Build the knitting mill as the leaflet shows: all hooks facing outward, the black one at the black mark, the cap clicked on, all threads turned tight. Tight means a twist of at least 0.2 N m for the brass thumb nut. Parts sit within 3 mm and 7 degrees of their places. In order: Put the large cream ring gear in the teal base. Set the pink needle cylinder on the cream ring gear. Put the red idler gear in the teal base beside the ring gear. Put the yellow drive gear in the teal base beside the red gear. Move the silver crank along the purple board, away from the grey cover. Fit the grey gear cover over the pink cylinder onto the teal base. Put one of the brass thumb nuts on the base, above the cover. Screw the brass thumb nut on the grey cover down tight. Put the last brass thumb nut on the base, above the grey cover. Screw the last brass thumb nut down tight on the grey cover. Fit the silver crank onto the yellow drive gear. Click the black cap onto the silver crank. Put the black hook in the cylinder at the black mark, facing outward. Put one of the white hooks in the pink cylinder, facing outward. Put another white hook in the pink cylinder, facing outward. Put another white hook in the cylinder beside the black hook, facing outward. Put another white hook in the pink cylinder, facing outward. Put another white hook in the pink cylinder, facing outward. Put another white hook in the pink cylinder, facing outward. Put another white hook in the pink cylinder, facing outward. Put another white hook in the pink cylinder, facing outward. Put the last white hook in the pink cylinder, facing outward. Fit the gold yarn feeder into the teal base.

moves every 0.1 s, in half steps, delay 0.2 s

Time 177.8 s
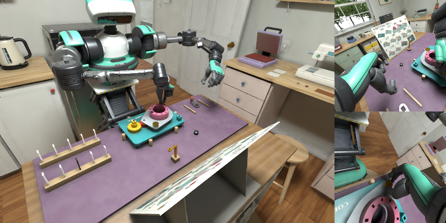C535 R503618436499600499528502596016t510532623i524563624m505563624r490543555l478542551e421571395 L557596443464588470477523595030t515484607i516422608m506457574r490460566l479461560e547567556

hold
R504502498498506499500
R504502498498540499500t511525490m500493497e455470484
R501502498500570500500
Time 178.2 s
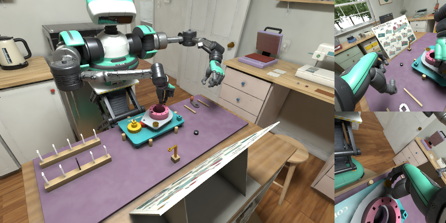C535 R503618436499600499532501595016t512532623i524564625m505561623r490543555l478542551e420571395 L557596443464588470477523595030t515484607i516422608m506457574r490460566l479461560e547567556

R500502500500560500500
R500502500t513524490i496486495m500496499
Rt516524490m500495498
hold
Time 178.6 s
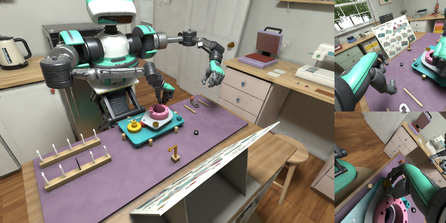C535 R504618436499600499562501579013t509533623i525563625m505560623r490543555l478542551e413567392 L557596443464588470477523595030t515484607i516422608m506457574r490460566l479461560e547567556

Rt518524490i497485495
Lt501501501i500499502m500500501
Lt502504508i501493510m499499512
Lt502513515i502483516m498486535
Rt519525490i496484494 Lt498522515i505477514m499463547
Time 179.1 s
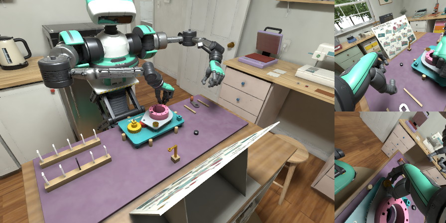C535 R504618436499600499564501577013t509533623i525564625m505560623r490543555l478542551e413567392 L557596443464588470477523595030t515485608i516421608m506457574r490460566l479461560e547567556

Lt499523508i505484507m501442538
Lt499514501i506494501m502450517
Lt500507498i504497499m501470502
hold
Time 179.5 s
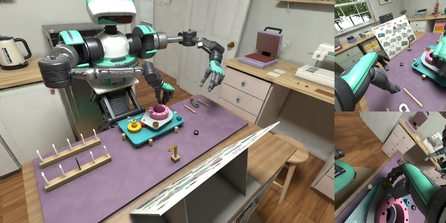C535 R504618436499600499564501577014t510533623i525564625m505559623r490543555l478542551e413567392 L557596443464588470477523595080t515506625i520397625m505424623r490460566l479461560e547567556

Ri496483493m500496498
hold
Rt513516495i497489497m500498500 Lt499490502i500502500m500505500
Rt503504499i499498499m500499500 Lt499484502i500508500m500510500
Rt500499500i500501500m500501500 Lt500483502i500509500m500513501
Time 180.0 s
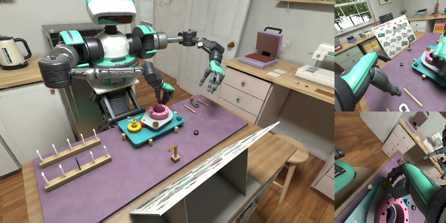C535 R504618436499600499564501577014t510533623i525564625m505559623r490543555l478542551e413567392 L557596443464588470477523595096t516512623i523397625m506394625r490460566l479461560e547567556

Rt501499500i500502500m500502500 Lt500488500m500513500
Rt502499500i500502500 Lt500489500i500507499m500512500
Rt502498500i500503500m500503500 Lt500488500i500510500m500512500
Rt504492500i500507500m500508500r500499502l500499501 Lt500494500i500511500m500512500
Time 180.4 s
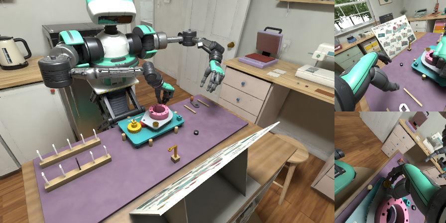C535 R504618436499600499564501577017t508531623i525565625m505560623r490543555l478542551e413567392 L557596443464588470477523595073t515495625i523407626m506407626r490460566l479461560e547567556

R502504497500500500500t506489500i500507500m501513501r500496504l501497503 Lt500496500i500511500m500505500
Rt507489501m501511502r500499505l500499504 Lt500498500i500504500m500505500
Rt504496501i499502501m501504502r500499503l500499503 Li500504500
R502502497t501500501r500500506l500501504 Lt500498500i500501500l500500499
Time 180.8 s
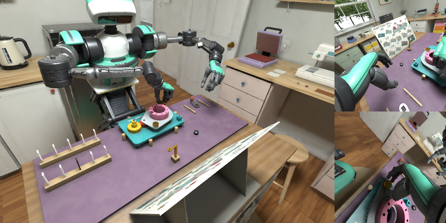C535 R503618436499600499564501577031t511524623i525571625m505568623r490542557l478541552e413567392 L557596443464588470477523595051t515486625i523419626m506421625r490460566l479461560e547567556

Rl501499504 Lt500501500
R502498497t500502500i500499500r500499505l501499504 Lt500499500m501500500
R502490497r500500502 Li500501500
R500478493502502501500r500500501 Ll500500501
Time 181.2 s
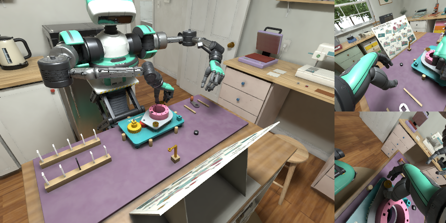C535 R503618436499600499564501577038t515520624i524573626m506573625r490540564l478540557e412567392 L557596443464588470477523595046t515484625i523422626m506423625r490460566l479461559e547567556

R492464483503506502500e472466495
R480456465505514503500
R465458442508524503500 L501502498
R449468422512532503500
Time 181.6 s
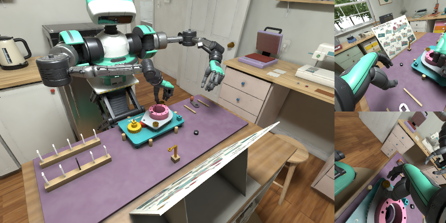C535 R502614435499600500565501576037t515521624i524573626m506572625r490540566l479539559e411565392 L557596443464588470477523595045t515484625i523423626m507423625r490460566l478461560e547567556

R438480407515538503500e386488490
R434488399517540504500e381492496 L502504497502502501500
R433490396518542502500e383496505 L502506501503506499500
R432490398516542501500e383504512 L502510504503514495500
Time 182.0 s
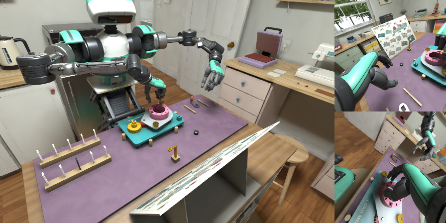C535 R493606422498600507579497561037t515521624i524573626m506572625r490540566l479539559e396563389 L557596443464588470477523595045t515484625i523423626m507423625r490460566l478461560e547567556

R432490398514542500500e386500521 L502514508506524492500e497494515
R431492399516542499500 L499524512508532488500
R430490396517542497500 L497526515507542486500
R428494397517542497500 L496536519510550482500
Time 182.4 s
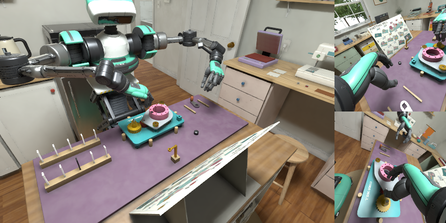C535 R478604402502598519594492534037t515521624i524573626m506572625r490540566l479539559e376565390 L557598444464590476487521597045t515483625i523423626m507423625r490460566l478461560e548567554

R430492396515542496500 L497534522507556478500
R430490396513542495500 L496536524506558477500
R429490398515542493500 L495538525503558478500
R430490401513542492500 L495538525501558477500
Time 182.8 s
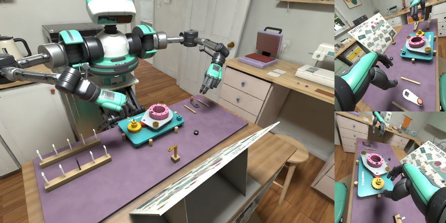C535 R464601383512595528599487504037t515521624i524573626m506572625r490540566l479539559e361567395 L556604449470595492521515597045t515483625i523423626m507423625r490460566l478461560e549566549

R435492407513540492500 L495538525500558476500e498494511
R442494419510534492500 L495538525497558476500
R453494431507528493500 L496534524495554479500
R464494446503522495500 L497534522494548484500
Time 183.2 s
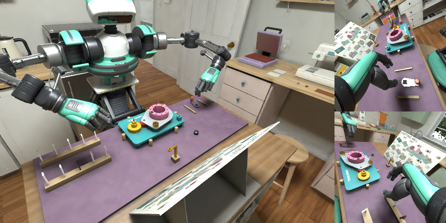C535 R450599364526591531595482474037t515521624i524573626m506572625r490540566l479539559e351568400 L554611455485599502559507580045t515483625i523423626m507423625r490460566l478461560e550567545

R477498463502514497500 L499534516495536487500
R487502477501508498500 L500534510496524492500
L502530504
R499502494500502500500 L503522499500504500500
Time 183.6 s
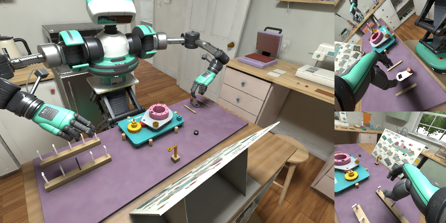C535 R442597353534589530589480459037t515521624i524573626m506572625r490540566l479539559e348569403 L553618460499600500583501556045t515483625i523423626m507423625r490460566l478461560e551568544

L502514497
hold
hold
L504502498
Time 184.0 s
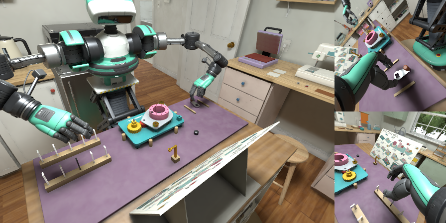C535 R441597352535589529588479457037t515521624i524573626m506572625r490540566l479539559e347569403 L553622461500600500586500552045t515483625i523423626m507423625r490460566l478461560e551569544

hold
hold
R500502493 L507502497
hold
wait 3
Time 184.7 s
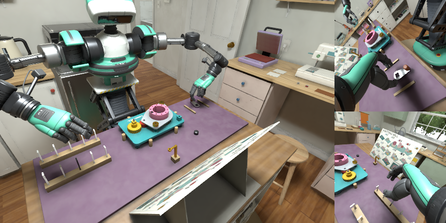C535 R441597352535589529588479457037t515521624i524573626m506572625r490540566l479539559e348569403 L554622461500600500585500552045t515483625i523423626m507423625r490460566l478461560e551569544

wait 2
L502508497
L503516495
L503524495
L505530493
L505536493502502501500
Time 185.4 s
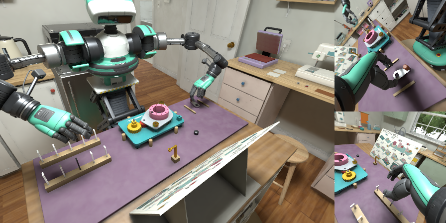C535 R441597352535589529588479457037t515521624i524573626m506572625r490540566l479539559e348569403 L554623461500600500585500552045t515483625i523423626m507423625r490460566l478461560e551569543

L505540493
L505536496
L504530498e494494530
L504522498
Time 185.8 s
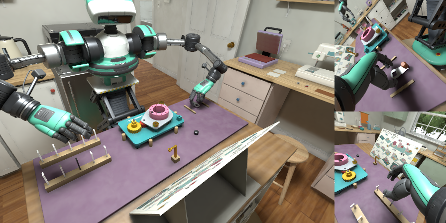C535 R441597352535589529588479457037t515521624i524573626m506572625r490540566l479539559e348569403 L554630460500600500586500551045t515483625i523423626m507423625r490460566l478461560e551571542

L502516497
hold
hold
hold
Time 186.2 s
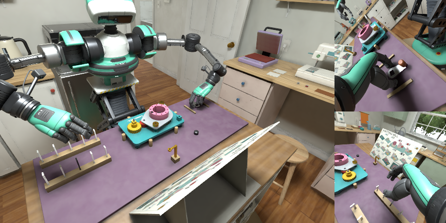C535 R441597352535589529588479457037t515521624i524573626m506572625r490540566l479539559e348569403 L554633460500600500586500551045t515483625i523423626m507423625r490460566l478461560e551571541

Lt500494500i500506500m500506500
Lt500489500i500512500m500511500
Lt500488500i500512500m500512500
Lt500494499i500503499m499503499l501500499
Lt501487497i500505498m499504498r500500498l501500498
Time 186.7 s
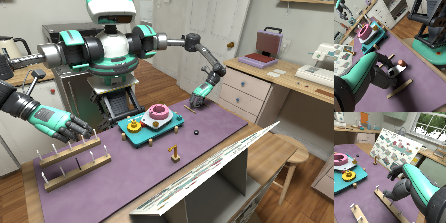C535 R441597352535589529588479457037t515521624i524573626m506572625r490540566l479539559e348569403 L554633460500600500586500551031t515477625i523431626m507431626r490460566l478461560e551571541

Lt502479493i499509497m499507496r500500497l501500497
Lt502479493i499511497m500509496
Lt502480494i498512497m500511497r500500497l501500497
Lr500500497
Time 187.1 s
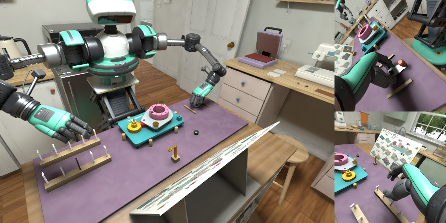C535 R441597352535589529588479457037t515521624i524573626m506572625r490540566l479539559e348569403 L554633460500600500586500551027t515474624i524431625m506432625r490460564l479461558e551571541

Ll500500498
Lr500500497l500500498
L505502496
L503492495r500499497l500499498
L498482492500498500500
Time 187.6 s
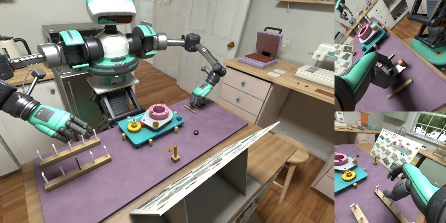C535 R441597352535589529588479457037t515521624i524573626m506572625r490540566l479539559e348569403 L554633460500600500586500551026t515474624i523432625m506433625r490460560l479461555e551571541

L485472483500490500500
L472468471500480500500r499499499l500499498
L453462456500468500500
L440460447500460500500
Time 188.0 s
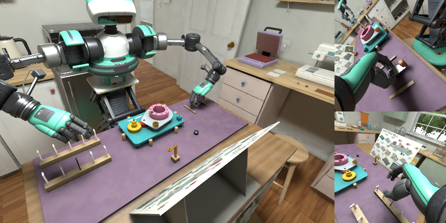C535 R441597352535589529588479457037t515521624i524573626m506572625r490540566l479539559e348569403 L552630459500600500585500553026t515474624i523432625m506433625r491459558l479460553e551570541

L430456440500456500500r500499499l500499499
L426454435500454500500e497474512
L424452434499452502500e498468503
L424454434499452502500e498464492
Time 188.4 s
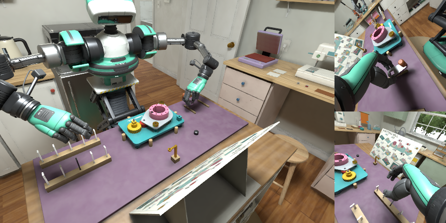C535 R441597352535589529588479457037t515521624i524573626m506572625r490540566l479539559e348569403 L541622449500600500568499573026t515474624i523432625m506433625r490458557l478459551e551568542

L424456434499452502500
L423456432500452500500
L421466431500450500500
L419476430500448500500
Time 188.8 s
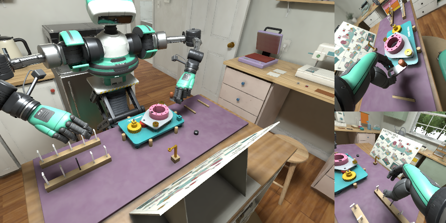C535 R441597352535589529588479457037t515521624i524573626m506572625r490540566l479539559e348569403 L525612436500600500541500591026t515474624i523432625m506433625r490458556l478458551e551561536

L417488426499446502500e481444419
L417496426500446500500e469442404
L416502425498446499500e457446393
L416504425498444499500e443454386
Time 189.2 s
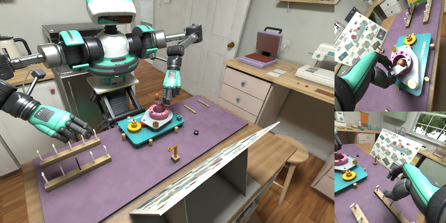C535 R441597352535589529588479457037t515521624i524573626m506572625r490540566l479539559e348569403 L509606422500600500508500600026t515474624i523432625m506433625r490458556l478458551e549553519

L416502425498444499500e428456385
L417502426500446500500e417468387
L424500434499452502500e413470404
L436504444499460502500e419480423
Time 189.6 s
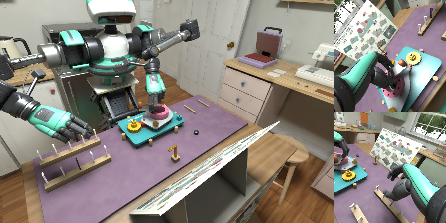C535 R441597352535589529588479457037t515521624i524573626m506572625r490540566l479539559e348569403 L491606408500600500471500596026t515474624i523432625m506433625r490458556l478458551e538545495

L455510459498470499500
L470518472500480500500
L487518484
L496518492
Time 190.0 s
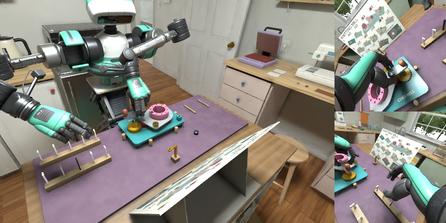C535 R441597352535589529588479457037t515521624i524573626m506572625r490540566l479539559e348569403 L478606397500600500445500583026t515474624i523432625m506433625r490458556l478458551e523544477

L501514496
L502510497
hold
hold
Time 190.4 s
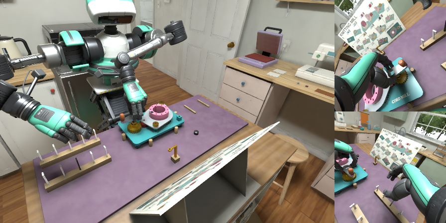C535 R441597352535589529588479457037t515521624i524573626m506572625r490540566l479539559e348569403 L476609395500600500441500581026t515474624i523432625m506433625r490458556l478458551e520546474

hold
hold
L499502497
L498502496
Lt501480494m500510496r500499500
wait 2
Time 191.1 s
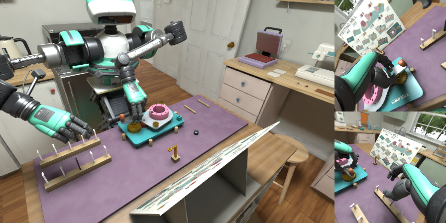C535 R441597352535589529588479457037t515521624i524573626m506572625r490540566l479539559e348569403 L476609395500600500442500581026t515474624i523432625m506433625r490458556l478458551e520546474

hold
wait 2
L498506499496496502500
L497508501493494503500
L499512502
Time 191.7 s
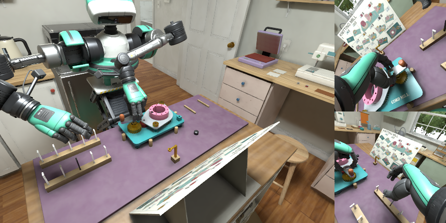C535 R441597352535589529588479457037t515521624i524573626m506572625r490540566l479539559e348569403 L476609395500600500441500581026t515474624i523432625m507433625r490457556l478458551e520546474

L501512498
L502514497
L501514496
L499512497
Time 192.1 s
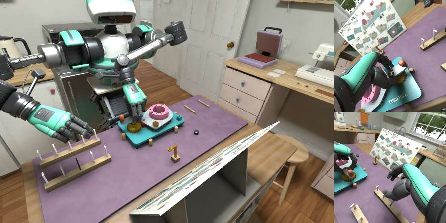C535 R441597352535589529588479457037t515521624i524573626m506572625r490540566l479539559e348569403 L475611395499600497439502580026t515474624i523432625m507433625r490457556l478458551e521546474

L499508497
L501506496
L502506497
L502508497
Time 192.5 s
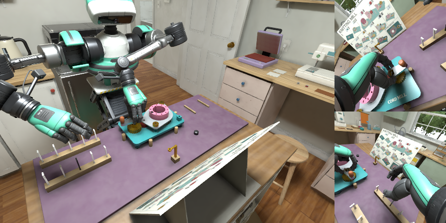C535 R441597352535589529588479457037t515521624i524573626m506572625r490540566l479539559e348569403 L475613395499600497439502580026t515474624i523432625m507433625r490457556l478458551e521547474

L501510498
hold
hold
hold
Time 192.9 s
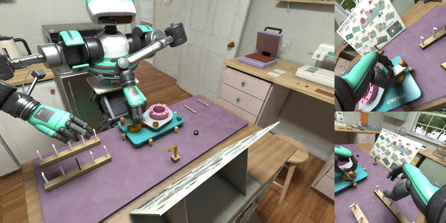C535 R441597352535589529588479457037t515521624i524573626m506572625r490540566l479539559e348569403 L475614395499600497439502580026t515474624i523432625m507433625r490457556l478458551e521548474

L501502496
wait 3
L502508497
L502512497
L502514497499498502500
L501510496
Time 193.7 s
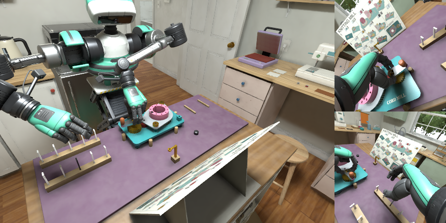C535 R441597352535589529588479457037t515521624i524573626m506572625r490540566l479539559e348569403 L475615395499600497439502580026t515474624i523432625m507433625r490457556l478458551e521548474

L501508496500496500500
L499504497500494500500
L499504497502494501500
hold
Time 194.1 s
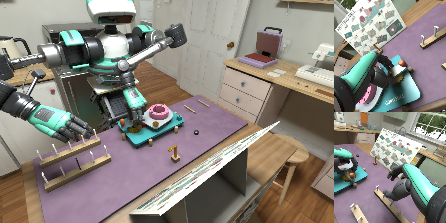C535 R441597352535589529588479457037t515521624i524573626m506572625r490540566l479539559e348569403 L475616395499600496438502578026t515474624i523432625m507433625r490457556l478458551e520549473

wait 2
Lt501490498i499506499m500505498
Lt500501500i500501500m500501500
Li500499500m500499500
Lt500501500i500498500m500498500
Lt500501500i500498500m500498500
Lt500502500i500497500m500497500
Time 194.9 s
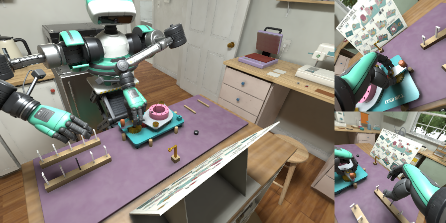C535 R441597352535589529588479457037t515521624i524573626m506572625r490540566l479539559e348569403 L475616395498600497436501577029t514476624i524431626m507432625r490457556l478458551e520549473

Lt500507500i500494500m500493500r500501502l500502503
L502502497t501506500m500494500r500502506
Lr500501505l501502506
Lr500501503l500500504
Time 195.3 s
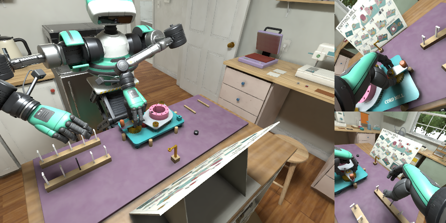C535 R441597352535589529588479457037t515521624i524573626m506572625r490540566l479539559e348569403 L475616395498600497436501577036t514478624i524428626m507428625r490457556l478458551e520549473

Lr500500502l501500502
Lr500500502l500500502
Lr500500502
Lr500500502
